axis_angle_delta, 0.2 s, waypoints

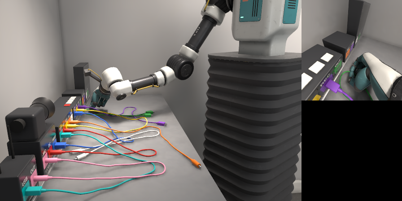R 505 -499 792, 42 -20 -88, -42 -91 0, 0, tips 17 39 108, 19 52 109, 7 44 74, -10 40 66, -21 39 60. Base. Camera 914 535 1132, -57 -78 -26, -81 59 0

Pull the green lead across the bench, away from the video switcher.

position: -1.1 -1.1 1.9; rotation: -0.32 0.02 -0.95 0.7; thumb: 0.6 3.1 -2.8; index: 0.8 -2.8 -3.0; middle: 0.0 0.0 -0.3; ring: 0.0 0.0 -0.2; little: 0.0 0.0 -0.2
base: 0.0 0.0 0.0
